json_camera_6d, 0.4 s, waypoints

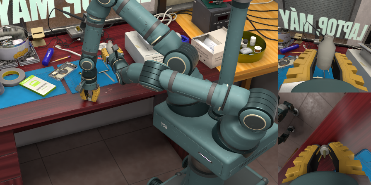R -218 21 2053, -3 79 62, -96 -19 19, 16. L -130 -185 2069, -38 -58 72, 92 -21 32, 29. Camera 2053, 3 -79 -62
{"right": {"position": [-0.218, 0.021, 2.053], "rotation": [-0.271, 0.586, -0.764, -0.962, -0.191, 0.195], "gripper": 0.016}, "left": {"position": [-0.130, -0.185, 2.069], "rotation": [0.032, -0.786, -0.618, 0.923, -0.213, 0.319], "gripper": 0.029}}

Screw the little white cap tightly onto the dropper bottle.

{"right": {"position": [-0.224, -0.103, 2.001], "rotation": [0.138, 0.617, -0.775, -0.990, 0.056, -0.131], "gripper": 0.012}, "left": {"position": [-0.130, -0.185, 2.069], "rotation": [0.031, -0.786, -0.617, 0.924, -0.213, 0.319], "gripper": 0.023}}
